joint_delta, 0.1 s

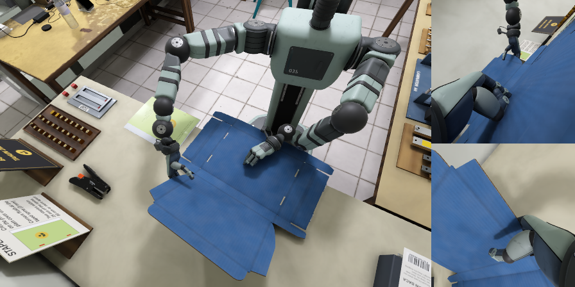R joints 103 58 61 78 21 -24 31, 640 -284 901, 32 92 -20, 57 -36 -74, 35, tips 12 16 104, 18 64 105, 4 64 105, -11 65 103. L joints 95 -12 20 103 -72 73 -94, 474 -118 808, 60 -40 -69, -57 39 -72, 0, tips 18 -37 67, 17 -42 105, 5 -36 63, -9 -34 56. Torso joints 639. Base. Camera 821 -71 1606, -44 -21 -87, -33 94 -6

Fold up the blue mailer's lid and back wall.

R533534501561513524473507t500498500i500503500m500502500r500502499 L480485477475480500495500t500503501i500513493m500499500r500501500 T499 B500500500
